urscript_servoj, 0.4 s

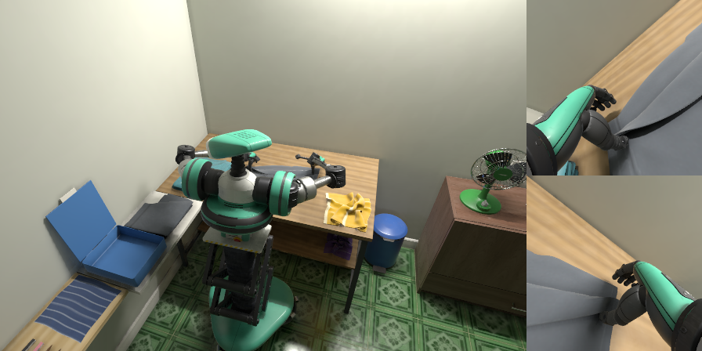R joints 91 45 -103 77 41 -39 68, 693 -265 33, 20 -2 -98, 97 -10 20, 70, tips 15 4 124, 21 90 126, 4 89 125, -12 90 121, -27 88 109. L joints 88 43 -101 95 32 -49 75, 626 135 33, 19 -1 -98, -98 8 -19, 70, tips 15 -4 124, 21 -89 126, 4 -89 125, -13 -89 122, -28 -90 109. Torso joints 231. Base. Camera -940 -427 1238, 75 24 -61, 28 -96 -3
servoj([1.5797, 0.7873, -1.8022, 1.3443, 0.7190, -0.6884, 1.1907]) # right
rq_move(69) # right
set_thumb([0.015, 0.004, 0.124]) # right
set_index([0.021, 0.090, 0.126]) # right
set_middle([0.004, 0.089, 0.125]) # right
set_ring([-0.012, 0.090, 0.121]) # right
set_little([-0.027, 0.088, 0.109]) # right
servoj([1.5369, 0.7454, -1.7556, 1.6551, 0.5634, -0.8598, 1.3010]) # left
rq_move(68) # left
set_thumb([0.015, -0.004, 0.124]) # left
set_index([0.021, -0.089, 0.126]) # left
set_middle([0.004, -0.089, 0.125]) # left
set_ring([-0.013, -0.089, 0.122]) # left
set_little([-0.028, -0.090, 0.109]) # left
set_torso([0.231])
set_base([0.000, 0.000, 0.0000])

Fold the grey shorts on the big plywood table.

servoj([1.5476, 0.7571, -1.7770, 1.2908, 0.6022, -0.6470, 1.2636]) # right
set_middle([0.004, 0.090, 0.125]) # right
set_little([-0.028, 0.092, 0.108]) # right
servoj([1.5049, 0.6853, -1.7329, 1.6046, 0.4496, -0.8559, 1.3693]) # left
set_index([0.021, -0.090, 0.126]) # left
set_little([-0.028, -0.091, 0.109]) # left
